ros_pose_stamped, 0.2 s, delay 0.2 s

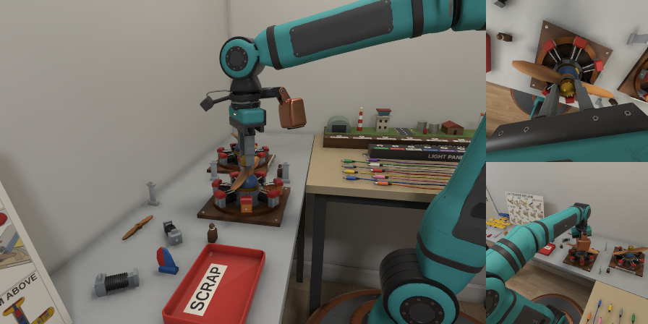R 317 294 118, 0 0 -100, 100 -6 0, 30. Camera -307 548 341, 88 -34 -32, -37 -93 -3
pose: {position: {x: 0.3172, y: 0.2944, z: 0.1183}, orientation: {x: 0.730, y: 0.684, z: 0.000, w: 0.001}}
gripper: {position: 0.0305}

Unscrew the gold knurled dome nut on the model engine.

pose: {position: {x: 0.3174, y: 0.2944, z: 0.1184}, orientation: {x: 0.699, y: 0.715, z: 0.000, w: 0.001}}
gripper: {position: 0.0004}
